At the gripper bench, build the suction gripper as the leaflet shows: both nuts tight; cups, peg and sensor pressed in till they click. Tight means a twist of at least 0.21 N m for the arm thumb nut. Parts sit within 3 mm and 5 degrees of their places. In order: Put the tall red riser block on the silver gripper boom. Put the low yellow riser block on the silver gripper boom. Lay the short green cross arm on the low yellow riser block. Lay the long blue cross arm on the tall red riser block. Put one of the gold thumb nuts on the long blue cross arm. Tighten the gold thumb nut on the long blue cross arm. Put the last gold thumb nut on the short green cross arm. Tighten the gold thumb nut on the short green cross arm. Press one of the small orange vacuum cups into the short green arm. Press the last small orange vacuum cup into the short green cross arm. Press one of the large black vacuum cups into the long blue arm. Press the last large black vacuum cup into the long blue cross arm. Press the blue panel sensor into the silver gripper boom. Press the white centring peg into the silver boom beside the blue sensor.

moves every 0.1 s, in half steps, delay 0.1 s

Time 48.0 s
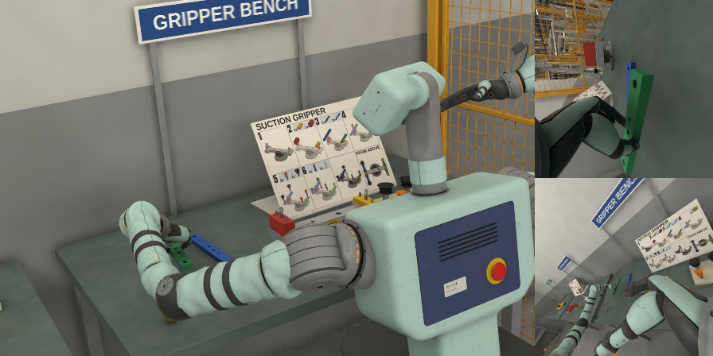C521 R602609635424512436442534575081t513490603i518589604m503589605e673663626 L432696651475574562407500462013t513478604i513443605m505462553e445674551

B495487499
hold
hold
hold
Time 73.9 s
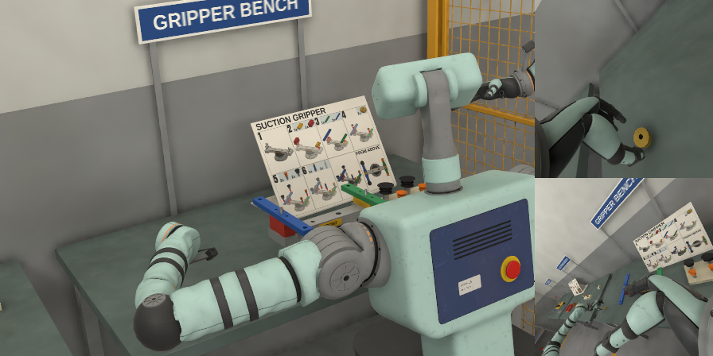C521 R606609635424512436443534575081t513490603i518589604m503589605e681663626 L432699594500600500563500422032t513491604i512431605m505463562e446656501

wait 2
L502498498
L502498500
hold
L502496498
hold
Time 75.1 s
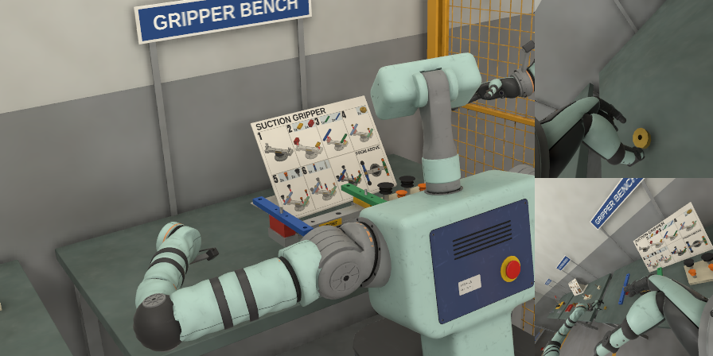C521 R606609635424512436443534575081t513490603i518589604m503589605e681663626 L432699594500600500563500422032t513491604i512431605m505463562e446656501

E620497
E632497
E630497
E614498
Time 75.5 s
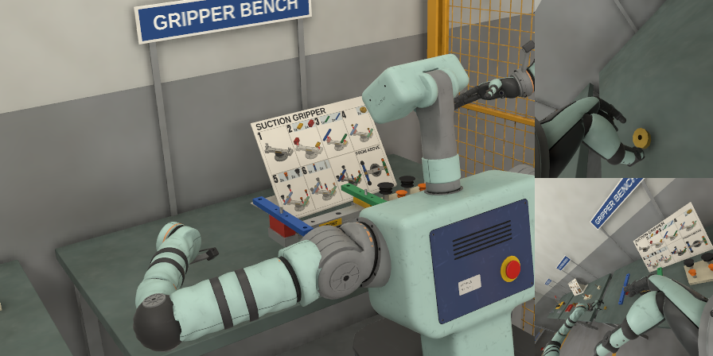C521 R606609635424512436443534575081t513490603i518589604m503589605e681663626 L432699594500600500563500422032t513491604i512431605m505463562e446656501

E586498
E550499
hold
hold
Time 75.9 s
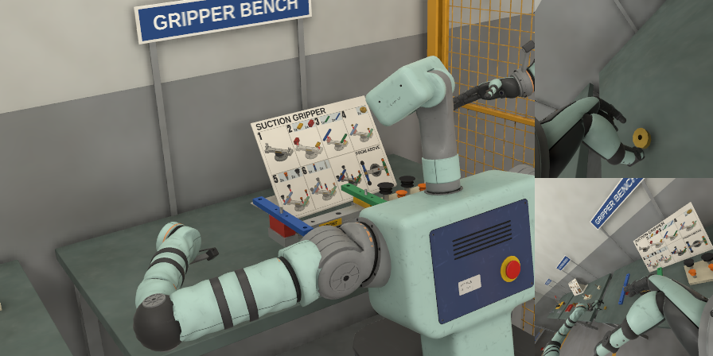C521 R606609635424513436443534575081t513490603i518589604m503589605e681663626 L432699594500600500563500422032t513491604i512431605m505463562e446656501

hold
hold
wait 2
L501516497
L501536497
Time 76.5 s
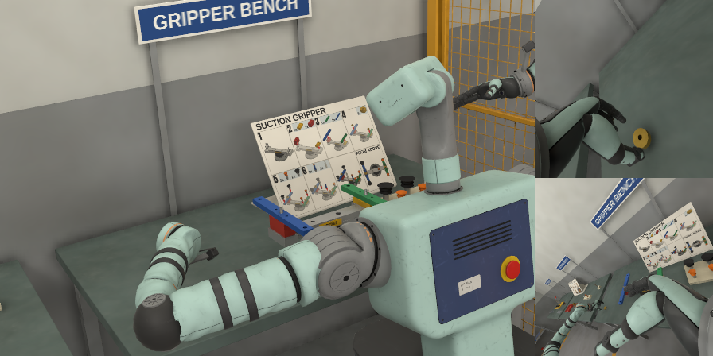C521 R606609635424512436443534575081t513490603i518589604m503589605e681663626 L432699594500600500563500422032t513491604i512431605m505463562e446656501

L500536500
L500528500
L501516497
L501504497
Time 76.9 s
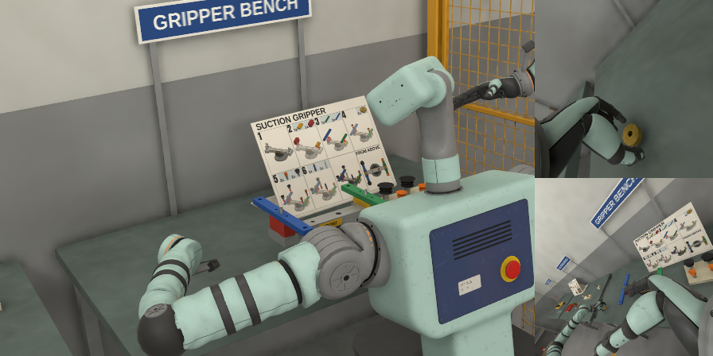C521 R606609635424513436443534575081t513490603i518589604m503589605e681663626 L432708595500600500563500422032t513491604i512431605m505463562e447662501

hold
hold
Lt500496500i500503500
Lt500491500i500508500
Lt500487500i500512500
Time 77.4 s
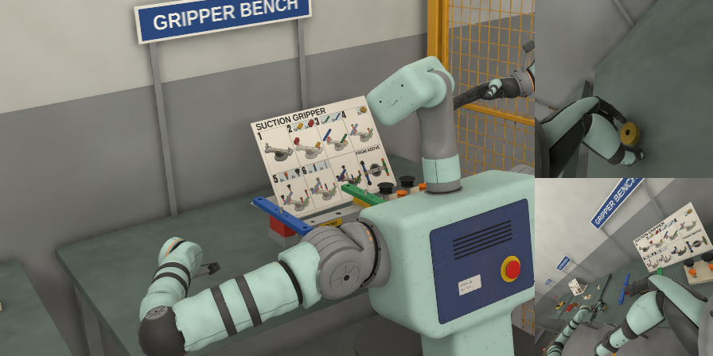C521 R606609635424512436443534575081t513490603i518589604m503589605e681663626 L432708594500600500563500422031t513490604i512431605m505463562e447662501

Lt500489500i500512500
Lt500490500i500509500
Lt500500499i500503500
Lt501495499i502508498m500500499
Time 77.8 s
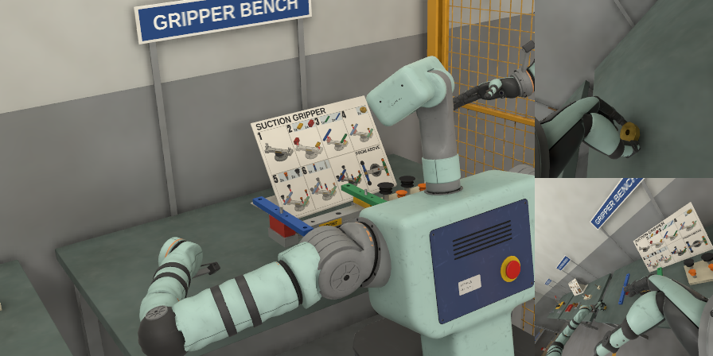C521 R606609635424512436443534575081t513490603i518589604m503589605e681663626 L432708594500600500563500422015t512480605i512441606m505463562e447662501

Lt501490497i502513496m500500497
Lt501487497i502513496
Lt501484496i501514496m500500497
Li502513496m500500497
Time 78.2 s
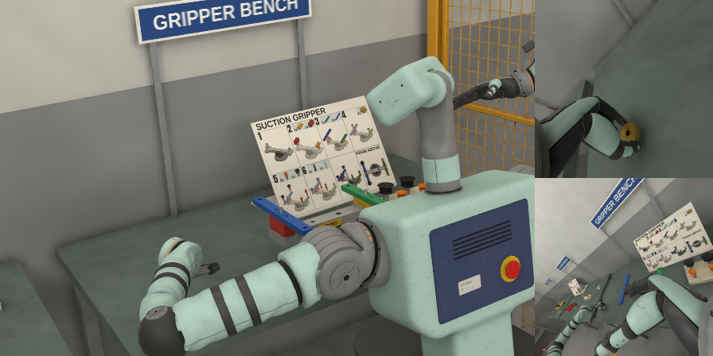C521 R606609635424512436443534575081t513490603i518589604m503589605e681663626 L432708594500600500563500422015t513481604i513443605m505463559e447662501

hold
Lt501486496m500500497
L501494497
L501478497
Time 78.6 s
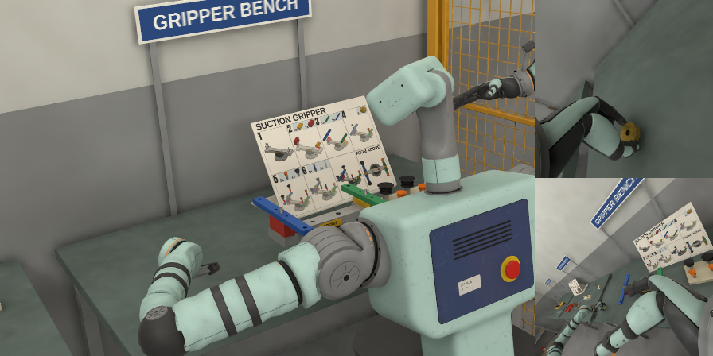C521 R606609635424513436443534575081t513490603i518589604m503589605e681663626 L432708594500600500563500422015t512480604i513443605m506463556e447662501

L503456501t502486497m500500498
L509436509
L521426518
L541430534
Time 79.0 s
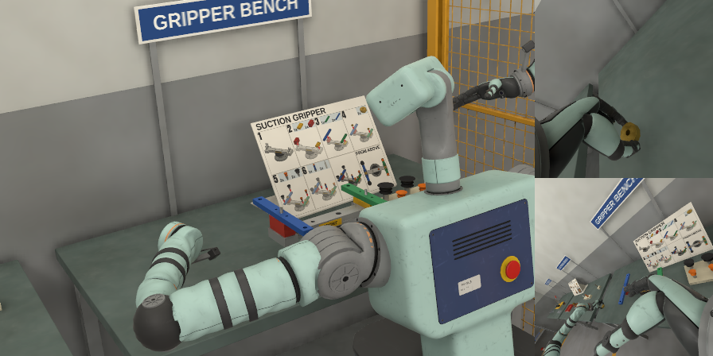C521 R606609635424513436443534575081t513490603i518589604m503589605e681663626 L435696597500600500563500422015t513480604i513443605m506463554e445655504

L556438549
L560444556
L563446557
L564446556
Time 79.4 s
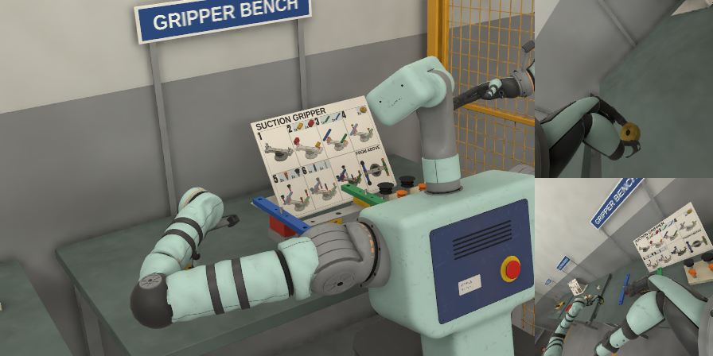C521 R606609635424513436443534575081t513490603i518589604m503589605e681663626 L446685607500600500563500423015t513480604i513443605m506463554e443654515

L564446556
L563446557501500497500
L563448557e511486596
L565460558e518488597
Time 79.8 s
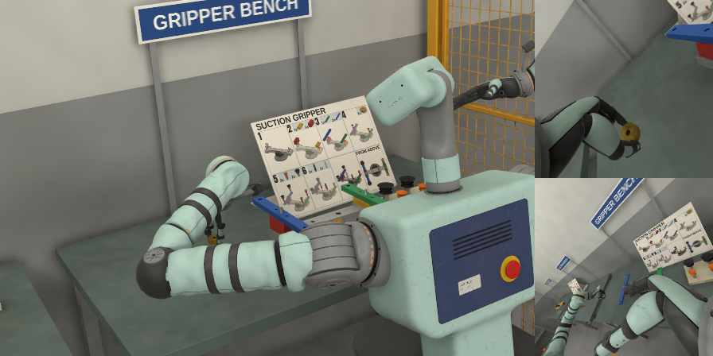C521 R606609635424513436443534575081t513490603i518589604m503589605e681663626 L460673620500600499563499423015t513480604i513443605m506463554e442651535

L570474562e525488596
L571486564e534492596
L571494564e541496592
L573496563e545496587
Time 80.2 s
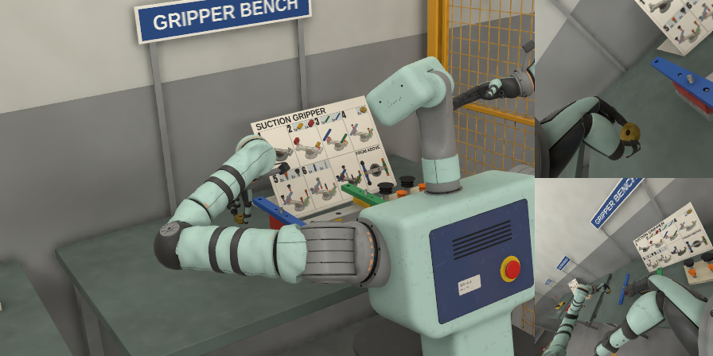C521 R606609635424513436443534575081t513490603i518589604m503589605e681663626 L475669635500600499563499423015t513480604i513443605m506463554e447649557

L573498563502500499500e549496582
L566498560e554498575
L561496553e553500564
L550498541
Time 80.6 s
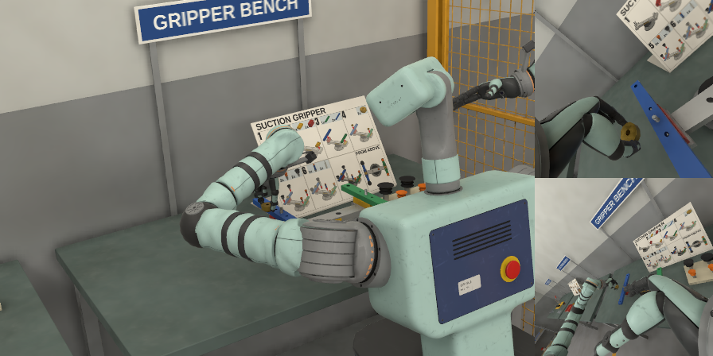C521 R607609635424512436443534575081t513490603i518589604m503589605e681663626 L491669650500600499564499423015t513480604i513443605m506463554e458647575

L533500528
L514498513
L503496501
hold
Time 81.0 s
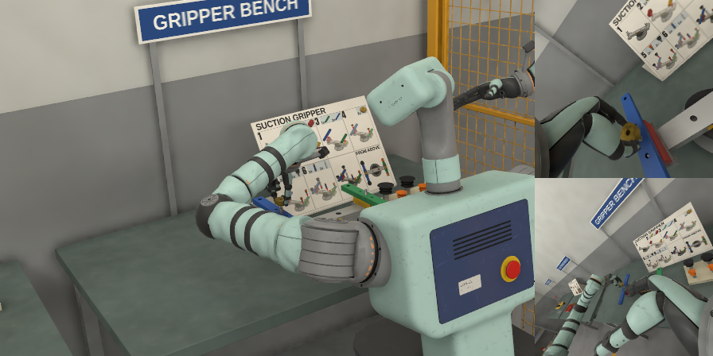C521 R607609635424512436443534575081t513490603i518589604m503589605e681663626 L497669656501600499563499423015t513480604i513443605m506463554e465646582

L498496496500500500500
hold
L501498497
hold
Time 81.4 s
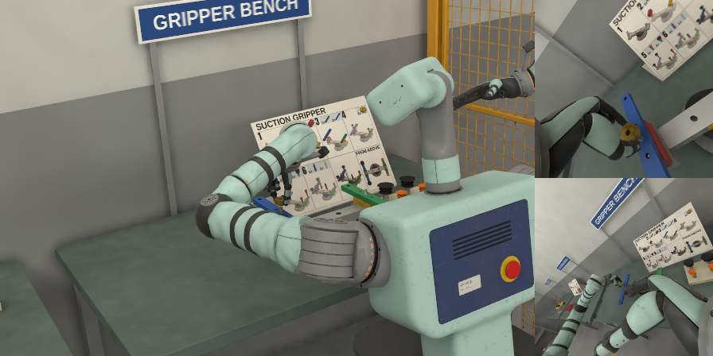C521 R607609635424512436443534575081t513490603i518589604m503589605e681663626 L497669656501600499563499423015t513480604i513443605m506463554e465646583

hold
L497496495
hold
hold
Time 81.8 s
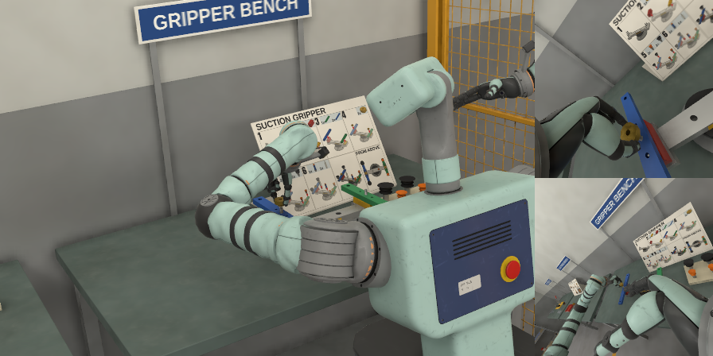C521 R607609635424512436443534575081t513490603i518589604m503589605e681663626 L497669655501600499563499423015t513480604i513443605m506463554e465646582

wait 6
L498498496
L498500496499500503500
L500502496
L500502496
L498502496
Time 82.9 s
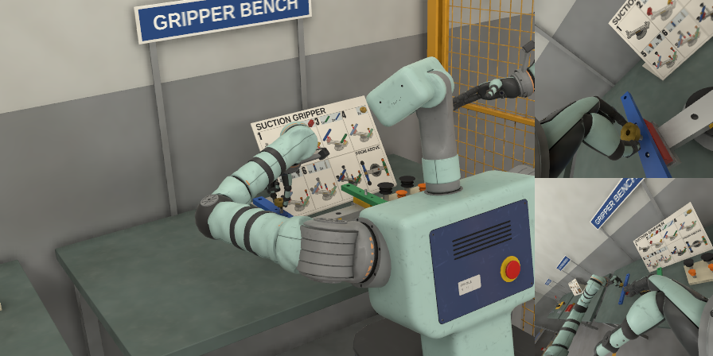C521 R607609635424512436443534575081t513490603i518589604m503589605e681663626 L497670655499600499563499423015t513480604i513443605m506463554e465647582

L498502496
L500504496
L501504497
L499504498
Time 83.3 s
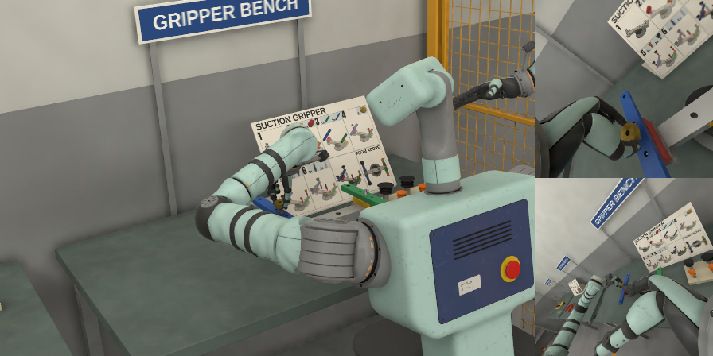C521 R607609635424512436443534575081t513490603i518589604m503589605e681663626 L497672655499600499563499423015t513480604i513443605m506463554e465648582

L498506496
L500506496
L498504496
L498502496
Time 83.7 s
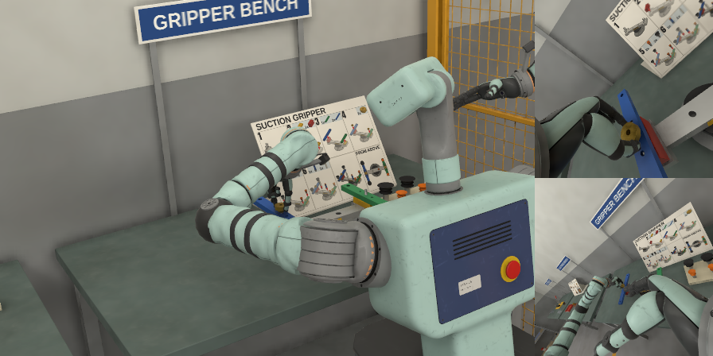C521 R607609635424512436443534575081t513490603i518589604m503589605e681663626 L497673655499600499563499423015t513480604i513443605m506463554e465649582

hold
L498496496
hold
L498498496
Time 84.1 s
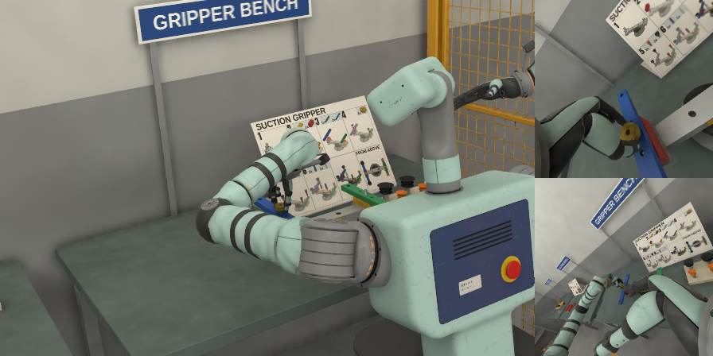C521 R607609635424512436443534575081t513490603i518589604m503589605e681663626 L497673655499600499563499423015t513480604i513443605m506463554e465649582

hold
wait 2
L498498496500538500500
L498498496499578498500
L498498496499590498500
